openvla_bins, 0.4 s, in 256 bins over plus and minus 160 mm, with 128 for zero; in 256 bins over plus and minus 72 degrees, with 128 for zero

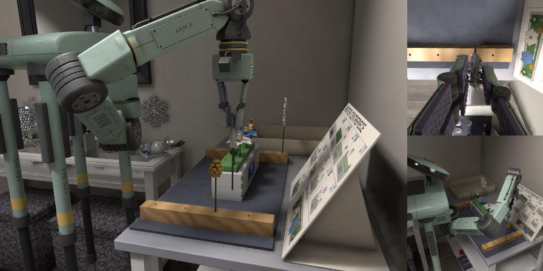R 67 -37 722, 1 97 22, 95 6 -30, 16. Base. Camera 383, -3 -97 -22

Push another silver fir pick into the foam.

103 96 188 128 129 127 0 128 128 128
